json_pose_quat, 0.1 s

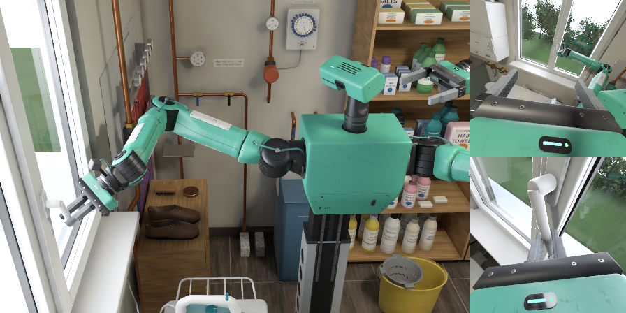R 422 -823 1495, 51 -74 -44, -68 -66 33, 17. L 311 74 1798, 28 -94 -19, -96 -29 2, 110. Camera 1468 -417 2320, -85 2 -52, 3 100 0
{"right": {"position": [0.422, -0.823, 1.495], "rotation": [0.330, 0.809, -0.252, 0.415], "gripper": 0.017}, "left": {"position": [0.311, 0.074, 1.798], "rotation": [0.385, 0.623, -0.453, 0.508], "gripper": 0.110}}

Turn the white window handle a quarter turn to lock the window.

{"right": {"position": [0.440, -0.828, 1.483], "rotation": [0.299, 0.776, -0.283, 0.478], "gripper": 0.000}, "left": {"position": [0.312, 0.071, 1.798], "rotation": [0.385, 0.623, -0.454, 0.507]}}
